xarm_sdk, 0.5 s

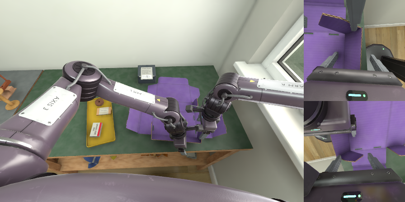R 407 -200 81, -2 0 -100, 100 0 -2, 84. L 354 -130 17, 0 -35 -94, -100 2 -1, 101. Base. Head 6 54. Camera 121 8 672, 58 6 -81, 10 -100 0
right.set_servo_cartesian([407.3, -200.2, 80.7, -178.6, 0.2, 89.8])
right.set_gripper_position(645)
left.set_servo_cartesian([353.8, -130.3, 16.6, -179.4, -20.7, -91.3])
left.set_gripper_position(778)
base.move(0.0, 0.0, 0.0)
head.move(5.6, 54.3)

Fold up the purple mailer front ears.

right.set_servo_cartesian([464.8, -198.8, 73.9, -180.0, 0.0, 89.7])
right.set_gripper_position(631)
left.set_servo_cartesian([346.4, -128.4, 0.5, -184.2, -19.9, -90.3])
left.set_gripper_position(770)
base.move(0.3, 0.0, 0.0)
